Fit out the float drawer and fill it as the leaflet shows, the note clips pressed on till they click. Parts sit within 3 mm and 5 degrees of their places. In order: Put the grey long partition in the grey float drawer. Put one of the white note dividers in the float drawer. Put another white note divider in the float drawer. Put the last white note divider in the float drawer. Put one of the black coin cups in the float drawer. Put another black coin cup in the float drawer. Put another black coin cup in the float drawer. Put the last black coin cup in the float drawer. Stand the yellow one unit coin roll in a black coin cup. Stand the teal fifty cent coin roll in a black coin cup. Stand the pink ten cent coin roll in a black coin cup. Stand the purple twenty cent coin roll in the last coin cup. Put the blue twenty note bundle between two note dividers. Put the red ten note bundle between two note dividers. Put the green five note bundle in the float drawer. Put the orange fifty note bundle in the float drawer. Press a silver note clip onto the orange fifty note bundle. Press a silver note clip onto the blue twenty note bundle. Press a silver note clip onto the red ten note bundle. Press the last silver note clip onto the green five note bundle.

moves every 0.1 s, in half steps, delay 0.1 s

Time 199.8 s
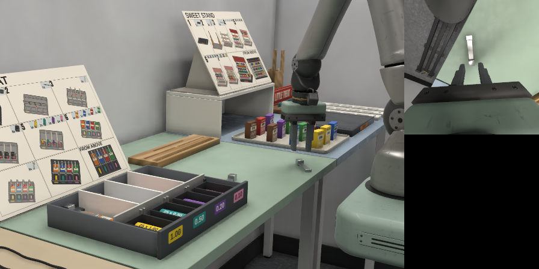C513 R570597616500600500401500485031e593467563

R500540500
R500534500500498500500
R500522500
R501510502
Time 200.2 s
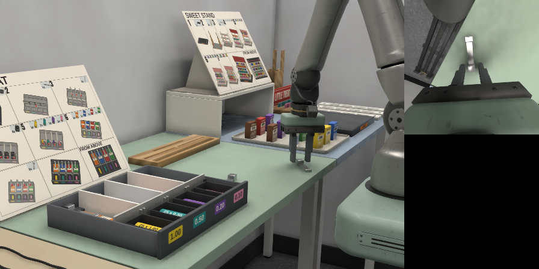C513 R570605616500600500401500484031e588470569

R500504500
hold
hold
R500498500500500500469
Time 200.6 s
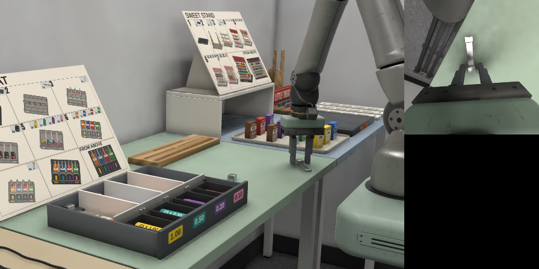C513 R570606616500600500401500484031e587471570

hold
hold
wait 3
R501494502
R497480499
